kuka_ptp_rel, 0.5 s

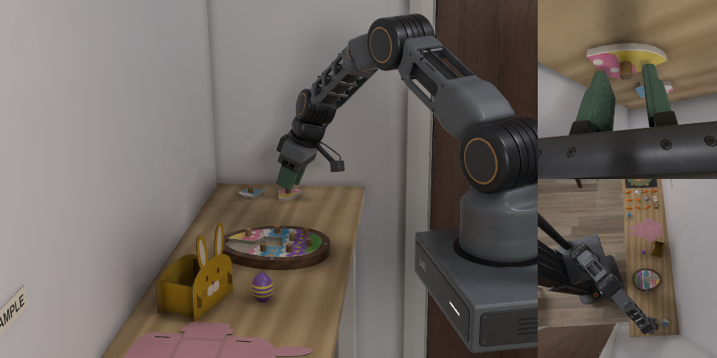R joints 67 55 73 20 35 -49, 336 -559 40, 31 -20 -93, 55 83 0, 30. Torso joints 481. Base. Camera 617 1336 690, -12 -94 -32, -99 13 -3

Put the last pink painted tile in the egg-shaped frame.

PTP_REL {A1 -0.10, A2 1.68, A3 -1.43, A4 0.45, A5 -0.27, A6 -0.28}
GRIP(0.4)
